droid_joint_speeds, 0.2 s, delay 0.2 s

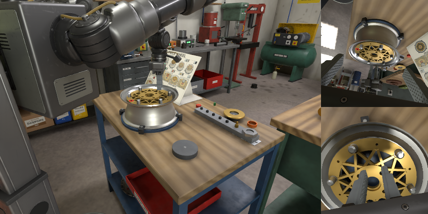R joints 116 31 -120 120 -65 10 66, 462 -223 179, 1 0 -100, -94 -34 -1, 26. L joints 104 32 -92 89 -66 41 51, 535 110 307, -21 -60 -77, 94 -33 0, 110. Torso joints 795. Base. Camera -295 -621 477, 80 42 -43, 46 -89 -1

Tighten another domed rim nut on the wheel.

[0.02, 0.16, -0.08, 0.32, 0.04, -0.18, -1.92, 0.77, 0.00, -0.01, 0.00, -0.01, 0.00, 0.00, -0.01, 0.00, 0.000, 0.000, 0.000, 0.00]
